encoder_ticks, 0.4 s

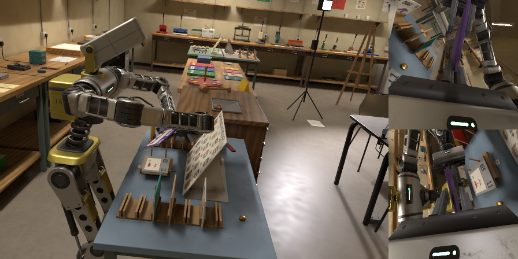R joints 100 39 -111 77 -15 89 142, 413 -107 257, -57 69 -44, 58 -4 -81, 29. L joints 75 43 -105 112 23 27 99, 355 -51 215, -5 -100 1, -58 4 81, 5. Torso joints 437. Base. Camera 512 -1387 742, -1 94 -35, 99 5 10
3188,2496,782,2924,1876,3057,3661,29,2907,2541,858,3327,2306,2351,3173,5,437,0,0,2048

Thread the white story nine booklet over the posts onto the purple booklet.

3193,2492,784,2883,1872,3094,3654,30,2906,2540,859,3326,2306,2352,3172,0,437,0,0,2048
